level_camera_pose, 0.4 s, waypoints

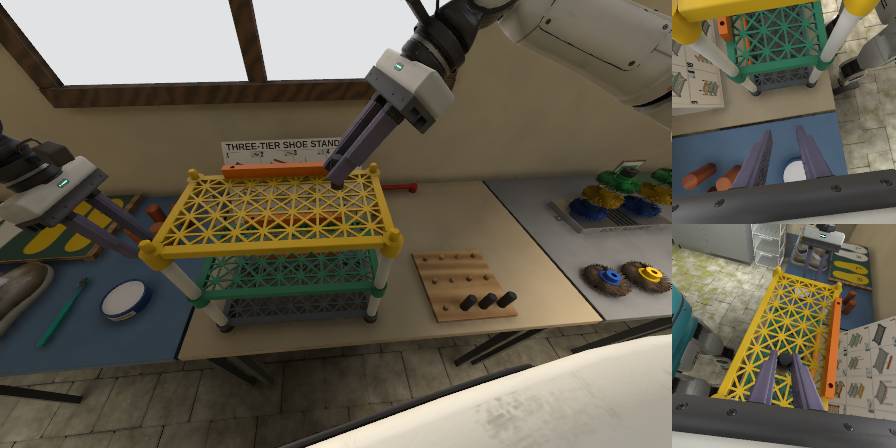R -1 200 302, -62 77 -14, -22 0 98, 21. L -411 365 286, 26 97 1, 6 0 -100, 38. Base. Head -15 47. Camera 585, 0 73 68, 100 0 0
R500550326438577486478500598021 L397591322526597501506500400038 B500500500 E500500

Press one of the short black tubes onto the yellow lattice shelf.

R463546335436577500500499600001 L397591322526596501506500400038
